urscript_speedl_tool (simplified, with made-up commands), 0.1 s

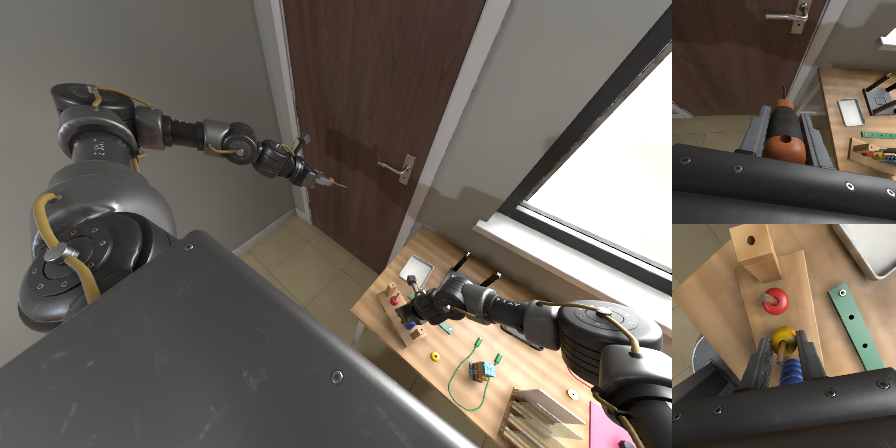R 238 808 249, -11 96 24, 91 0 42, 29. L -41 488 574, 61 67 42, 56 0 -83, 32. Base. Camera 871, 0 79 62, 100 0 0

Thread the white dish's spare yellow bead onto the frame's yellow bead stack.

right: speedl(in_tool([-0.006, 0.000, 0.023, 0.00, 0.00, 0.00]), a=5)
right: rq_move(199)
left: speedl(in_tool([0.000, 0.000, 0.000, 0.00, 0.00, 0.00]), a=5)
left: rq_move(255)
set_base([0.000, 0.000, 0.00])
